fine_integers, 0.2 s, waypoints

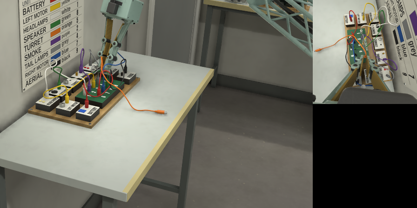R 1003 -391 880, 10 37 -92, 96 -27 0, 10. Camera 309 1178 1577, 27 -86 -44, -94 -34 8
100345,-39122,87966,-22798,-17347,-4558,1045

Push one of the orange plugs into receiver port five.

100387,-39090,87758,-22843,-17380,-4475,0
